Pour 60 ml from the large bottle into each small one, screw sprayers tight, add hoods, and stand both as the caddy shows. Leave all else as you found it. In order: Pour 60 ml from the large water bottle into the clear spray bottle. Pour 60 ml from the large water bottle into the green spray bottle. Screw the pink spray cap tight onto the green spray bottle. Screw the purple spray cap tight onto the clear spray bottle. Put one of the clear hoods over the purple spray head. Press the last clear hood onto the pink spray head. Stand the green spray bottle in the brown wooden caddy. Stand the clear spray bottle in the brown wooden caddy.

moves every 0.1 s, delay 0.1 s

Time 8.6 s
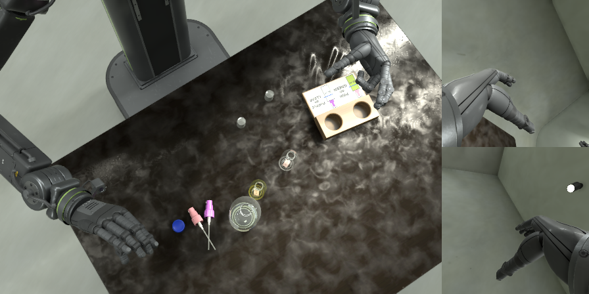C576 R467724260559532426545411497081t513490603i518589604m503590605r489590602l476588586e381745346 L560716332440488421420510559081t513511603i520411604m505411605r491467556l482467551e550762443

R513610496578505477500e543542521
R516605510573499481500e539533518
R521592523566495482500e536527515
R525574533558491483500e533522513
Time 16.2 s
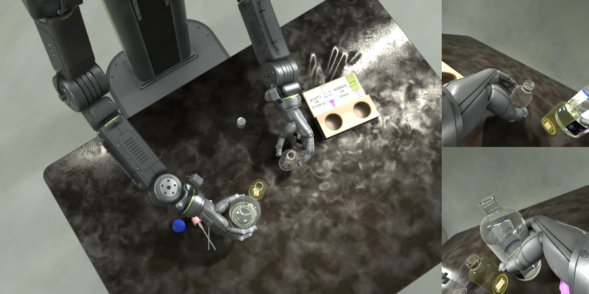C576 R516805287587542525528500404061t513502604i518575605m503577605r489577602l476575591e426766354 L543808322464542417408500539037t513486604i520436605m505437605r492467556l482467550e513770435

R499493501t501534496i500485500m500492500r500496500 Li500505500m500505500
R499487500t502533495i500483499m500490499 Lt500501500i500505500m501500500
R498481501498501502500i500482499m500489499r500494500l500497500 Lt500497499i500502499m500502499
R498478503495501504500t502530495 L500499501t500489498i500504499m500504498r500499498l500500499
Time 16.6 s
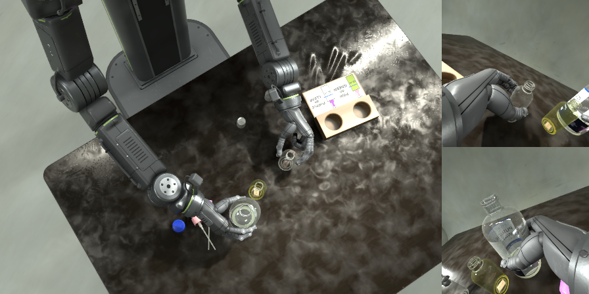C576 R516802287587544525528499404056t513506605i518573605m503576605r489576602l476573592e424765353 L543808322464542417408500539035t513486604i520439605m505438605r492467556l482467550e513770435

R495478504490502507500r501494500 L500494501t501481496i499506498m499508497r500500497l500500498
R493480506486503510500 L500488501500500499500t501481496i499507499m500508498
R491481505483505513500 L498479500501501499500i499509498m500509498r500500498l501500498e494499502
R491483506482505514500e501508527 L496470500503503497500r500500498l501500498e495499504
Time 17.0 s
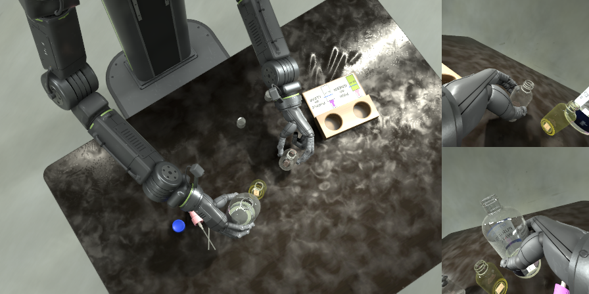C576 R514796288582555516525490404055t513506605i518573605m503575605r490575602l476572591e420766357 L543805322464543417408500540031t513483604i520439605m505439605r492467553l482467548e512770436

R490484505481506515500e501506524 L492460498506506495500r500500498e502500505
R490485506480505515500e498505520 L487452496510509492500r500500498l500500498e513501504
R491485506480505515500e498504518 L483446494512511490500e529501502
R491485505480505514500e498503517 L482445494514512489500r500500498l500500498e543500496
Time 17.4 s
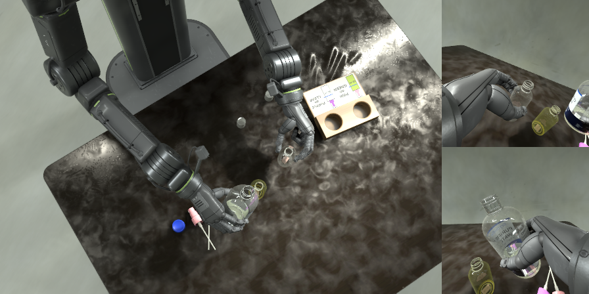C576 R510792289572570497523473406055t514506605i518573605m503575605r490575602l476572591e420768365 L539791321461553425412503548031t513483604i520439605m505440605r492467551l482467545e514770437

R491486506481505515500t500530494r500495500l501499500e498502515 L479454493514512489500e548497489
R491486506481505515500e497502513 L477469493514513489500e547495483
R491485506481505515500e496501512 L473493492514513489500t501483496r500499498l500499499e542493481
R490486506481505515500e495501510 L472513492514513489500e537493480
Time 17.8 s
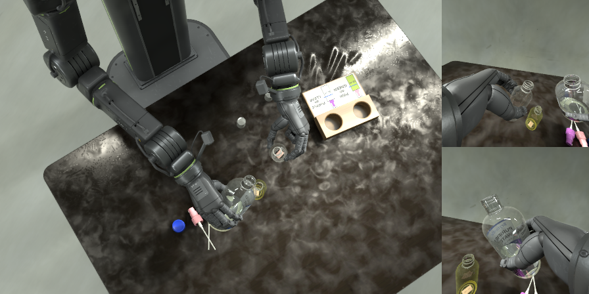C576 R506787290556579475524455414055t514506605i518573605m503575605r489575602l477572591e419769370 L530781318460571443421505562031t513483604i520439605m505440605r492466549l482466544e529769433

R491486506481505514500e494500507 L475523493512511491500e525494482
R491486506480505514500e493500504 L481523495509508493500e513496486
R491486507480505514500e492499501 L488515497
R491487507480505515500e494499503
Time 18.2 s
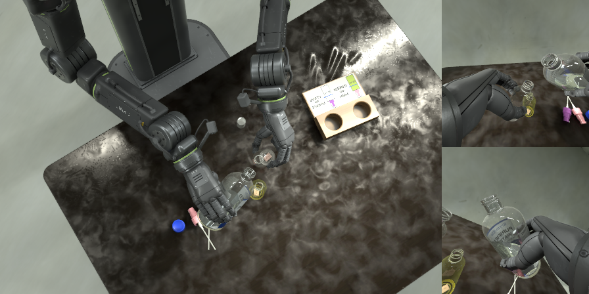C576 R503784292543579457527443422055t514506604i518573605m503575605r489575602l477572591e417769372 L525788317461579453427505568031t513483604i520439605m505440605r492466548l482466544e534768428

R491487506481505515500e495499502 L498502500501501500500
R492488506483505514500e496499500 L499500501
R494490505486504511500e497500500
R495492504489503508500
